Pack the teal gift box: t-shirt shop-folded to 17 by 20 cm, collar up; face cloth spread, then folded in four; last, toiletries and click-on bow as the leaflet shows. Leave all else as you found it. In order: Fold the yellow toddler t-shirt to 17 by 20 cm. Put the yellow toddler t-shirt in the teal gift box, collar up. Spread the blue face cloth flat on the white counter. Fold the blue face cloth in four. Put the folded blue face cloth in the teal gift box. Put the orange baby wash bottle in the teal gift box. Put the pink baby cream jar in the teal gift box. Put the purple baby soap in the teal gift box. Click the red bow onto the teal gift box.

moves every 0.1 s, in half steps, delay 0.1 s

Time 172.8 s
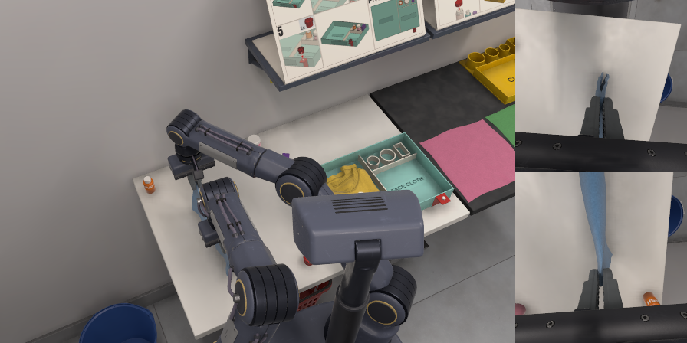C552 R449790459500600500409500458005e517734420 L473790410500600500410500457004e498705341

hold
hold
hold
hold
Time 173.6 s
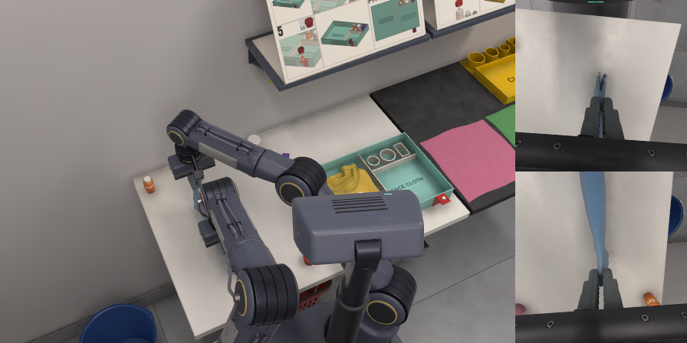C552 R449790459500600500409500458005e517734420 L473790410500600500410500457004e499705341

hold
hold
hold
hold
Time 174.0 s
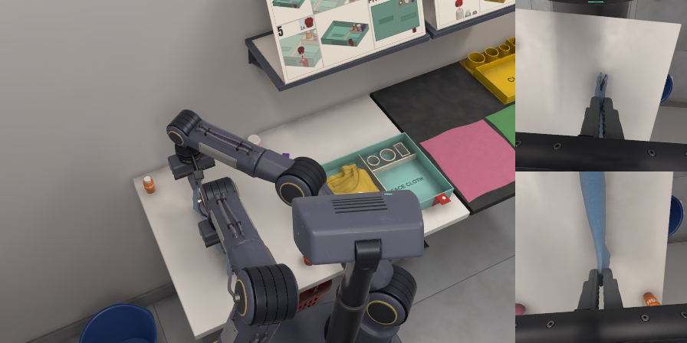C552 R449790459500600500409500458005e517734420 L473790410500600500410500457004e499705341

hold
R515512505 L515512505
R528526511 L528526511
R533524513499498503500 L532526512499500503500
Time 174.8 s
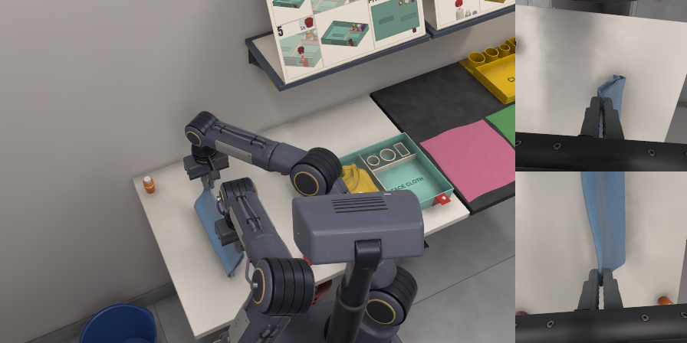C552 R458796464496600498410495457005e525729423 L481796414496600498410496457004e505708346

R564542528495500510500 L562542528493500511500e543528542
R559544527495500510500 L559544527495500510500e538526539
R546538519496500508500 L546538519498500507500
R537534514498500505500 L537534514498500505500
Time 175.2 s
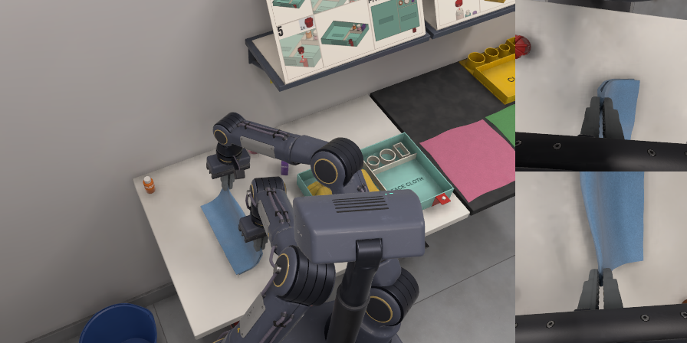C552 R470805469489599495410488457005e536726427 L493805420489599495410488457004e514713353

R535534515496500508500 L537534514498500505500
R541536519495500510500 L543538518496500508500
R546538521495500510500 L546540519495500510500
R538528516 L535530515
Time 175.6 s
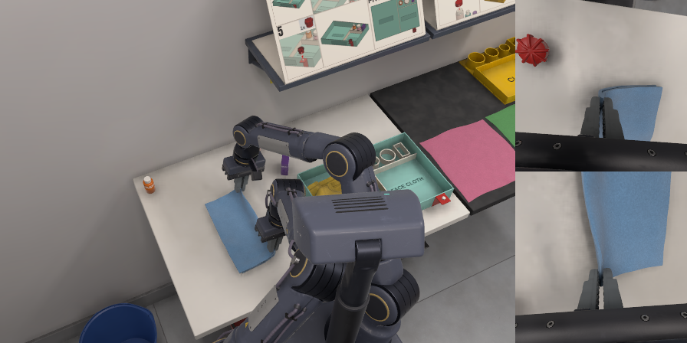C552 R478813473483598492411481458005e544726432 L502813424483598492411481458004e522719359

R522514509 L522516509
R512508504 L512506504
R509504501 L507502502
hold
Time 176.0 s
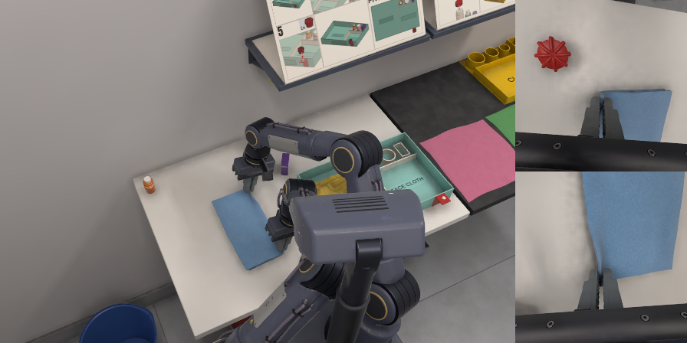C552 R483817476481598491412479458005e548727434 L507817426482598491412480458004e527724362

L500500500
R499500498 L499500498501500502500
hold
R499498498
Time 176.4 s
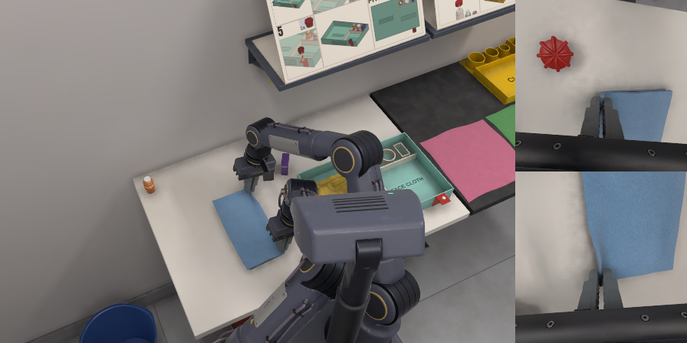C552 R484817476481598491412479458005e548727434 L507817427481598491412479458004e527724362

L499498498
hold
L497498499
R499498496 L497498497
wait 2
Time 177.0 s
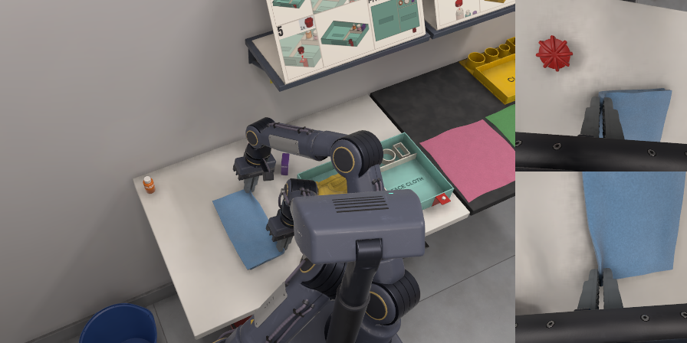C552 R484817476481598491412479458005e548727434 L507817427481598491412479458004e527724362

R499498498
hold
R499498498500500500509 L499498498500500500510
R502496499 L502498499
R503496501500500500517 L504496500500500500518
R503496501
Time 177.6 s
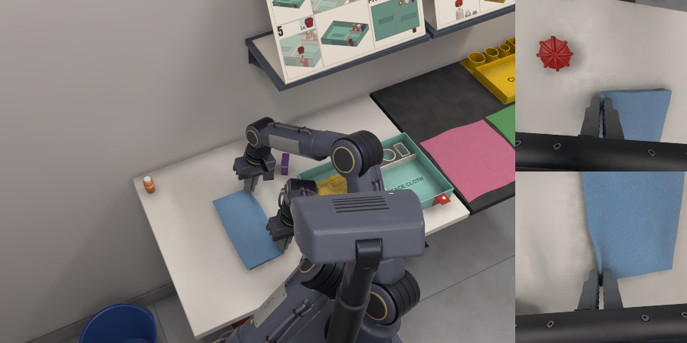C552 R484817476481598491412479458011e548726434 L507817427481598491412479458004e527724362

R502498499500500500512 L502496499500500500526
R501496497
R501496497 L499496498
R501494497 L499496498
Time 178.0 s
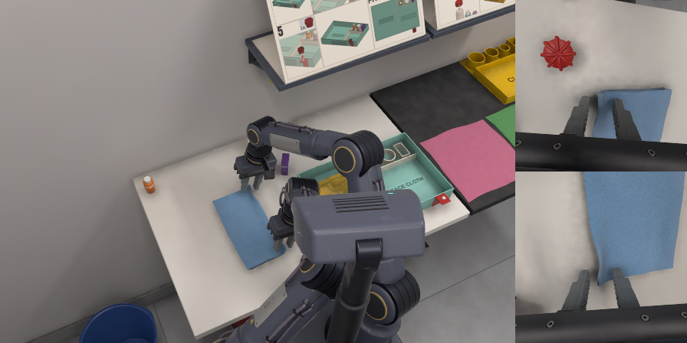C552 R484816476481598491412479458030e548726434 L508816427481598491412479458030e527724362

R501490497 L501490497
R502480499501500497500 L502480499501500497500e498496494
R504466500503500497504 L504468500502500495504e494492489
R506454500503500497500 L507454502
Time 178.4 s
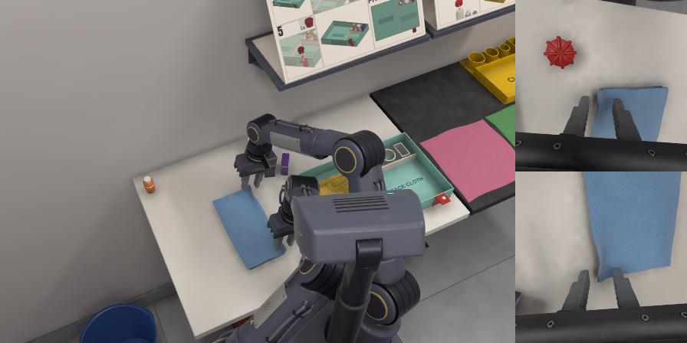C552 R485813477482598491412480458030e549726433 L508813427482598491411480458030e527723361

R504458500501500497500 L506458500501500497500
R502480499501500497500 L501480497
hold
hold
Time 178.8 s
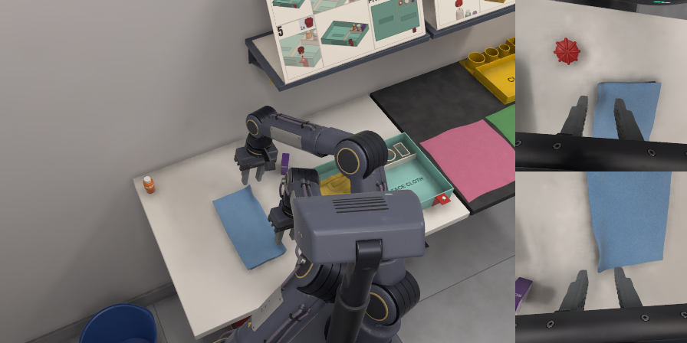C552 R486807477484598492411482458034e550723431 L509807427484598492411482458034e525721359

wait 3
R500492494501486497503 L484488487501506497504
R500484489505472496505 L467478474502512493509e457464476
R500482483507466495500 L459474470503516490500e445458472
R500484483506464493506 L459474470504516492513
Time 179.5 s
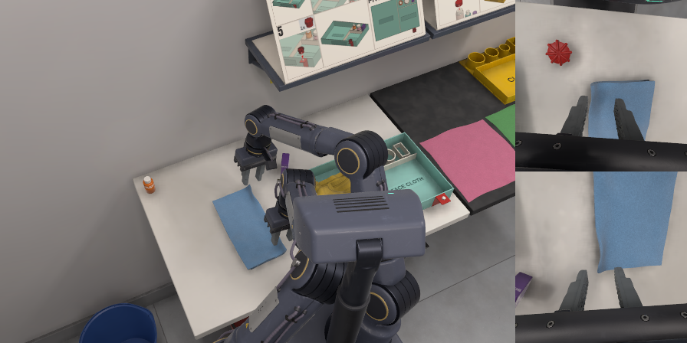C552 R486806476486599492416484449037e550723431 L506805425486599493409485462034e521717356

R501486485506466493500 L460476472502516493500
R500488483507466495500 L459476475502516493504
R501488480505466496500 L459478475502514493500
R501490480504466494505 L461480476502514495505
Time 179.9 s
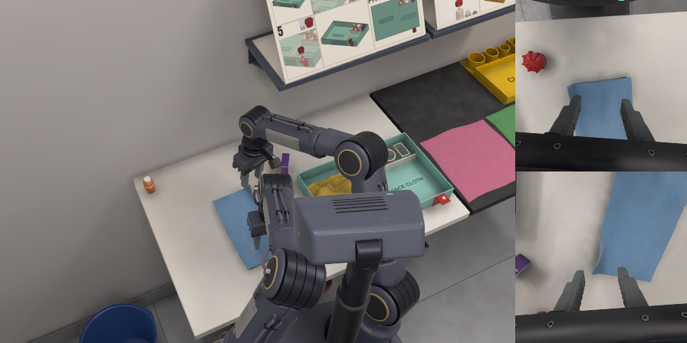C552 R486803473492600495432491427043e550722429 L497799420492600497404491473051e509710350

R499492481506466493500 L459480477502514495500
R499492481506466493500 L460480479502514493504
R501494478507466495500 L457480477502516493500
R499496479505468496500 L458484479502516493500e456488478
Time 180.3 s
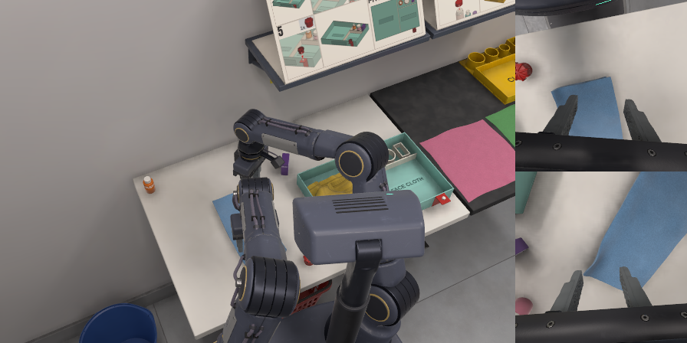C552 R486801469498600497453496412048e549721427 L488795415497600499401497484060e498705344

R498498477503466497500 L460484479500514496500e461490482
R497500475502466499503 L459484481500514500503
R499500475500466500500 L455484483501516502500
R499500475500466500500 L455486487500516500500
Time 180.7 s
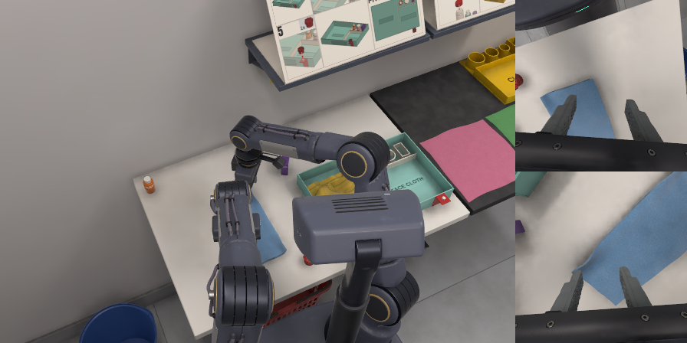C552 R486801464500600500477500403048e550719426 L479792411500600500400500495063e488703339

R498502473500466500500 L453486490500514500500
R495502470500466500500 L452486492499514503504
R497504469500466500500 L452486492499516503500
R497504469500466500500 L454488496500516500500
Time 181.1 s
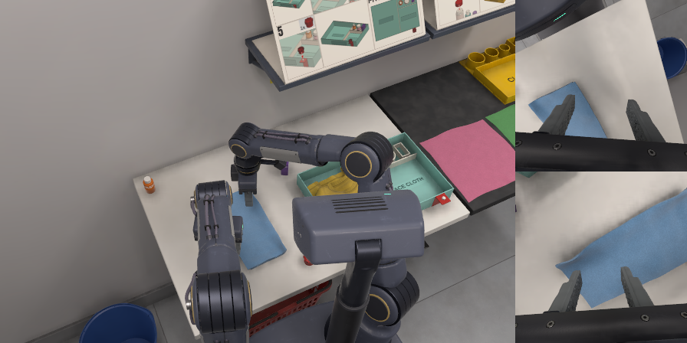C552 R485801459500600500503500400051e552718425 L468789408500600500400500507067e479702336

R496506467500466500500 L452490498500514500500
R494508468500466500500 L452490498500514500503
R496508467500466500500 L451490499500514500500e485502506
R496508467500468500500 L453492500501514502500e490502508
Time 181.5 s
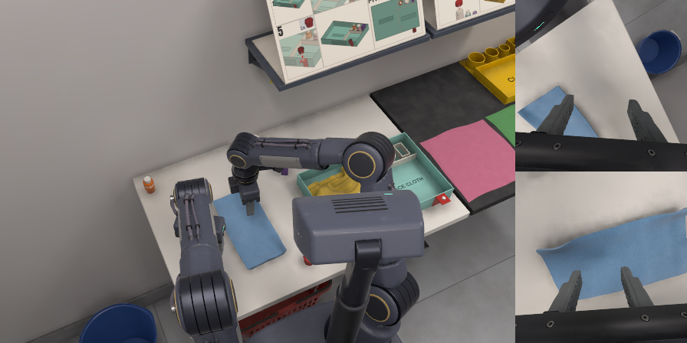C552 R484803452500600500529500404051e552718425 L458787408500600500402500519070e473702336

R498506477500480500500 L472494500501510502500e496500506
hold
hold
hold
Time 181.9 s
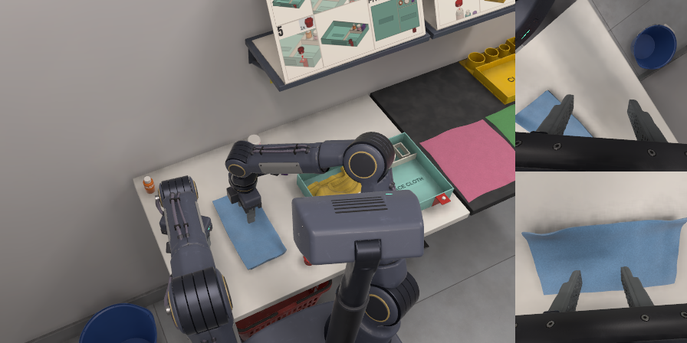C552 R483804447500600500543500410051e553718425 L451786408500600500403500526070e472702337

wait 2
R502498499
L504500499
hold
R502500499
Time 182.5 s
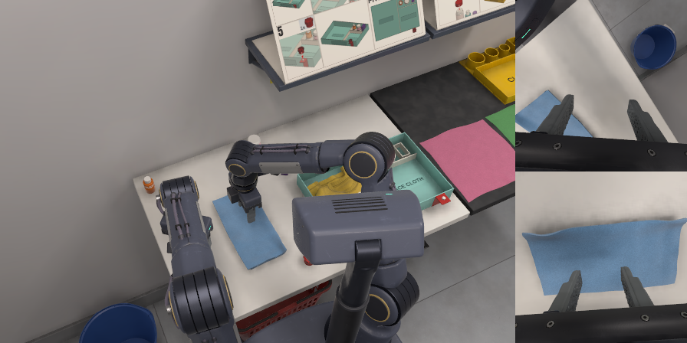C552 R483804448500600500543500410051e553718425 L451786408500600500403500525070e472702337

hold
hold
R503526497
R505552496
R505554496
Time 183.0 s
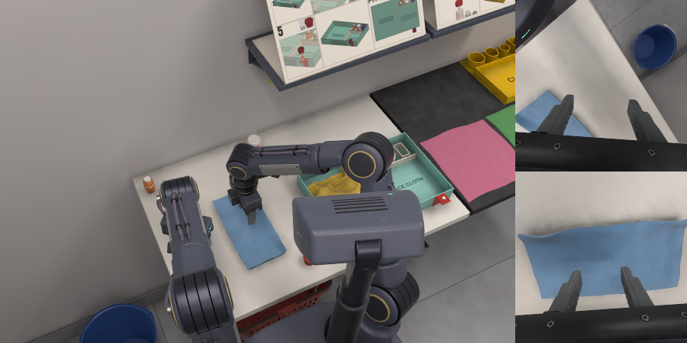C552 R484809447501600500543500410051e552718425 L451786408500600500403500525070e472702337

R505542496
R503532497
R502524499
R500516500
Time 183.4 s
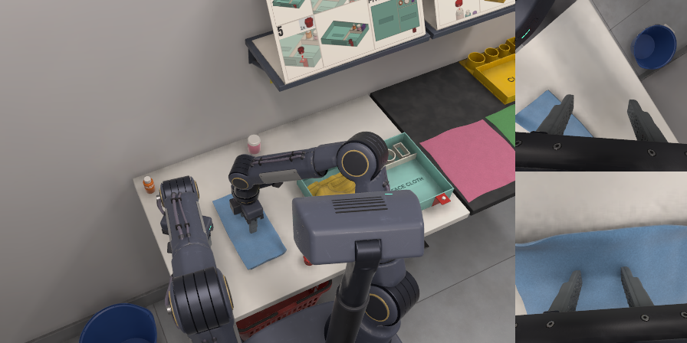C552 R484818447500600500543499410051e550720427 L451786408500600500403500525070e472702337

R502510499
hold
R502504499
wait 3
R501504497500500500494
hold
hold
